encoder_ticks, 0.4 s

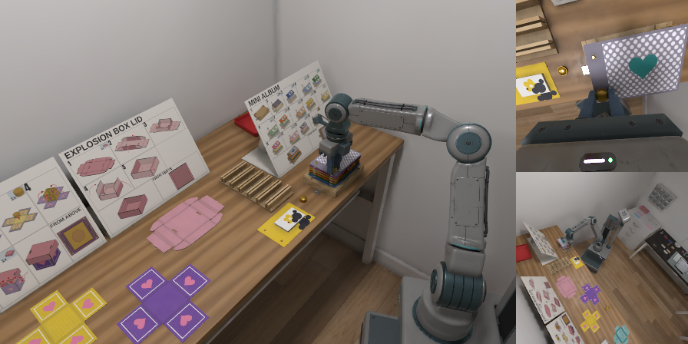R joints 90 31 77 87 -30 85 -161, 434 -301 103, 0 0 -100, -54 -84 0, 23. Torso joints 230. Base. Camera 363 725 924, 24 -74 -63, -96 -27 -5
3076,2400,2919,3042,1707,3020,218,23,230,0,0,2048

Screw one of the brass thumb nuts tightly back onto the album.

3024,2328,2789,3043,1794,2982,635,18,230,0,0,2048
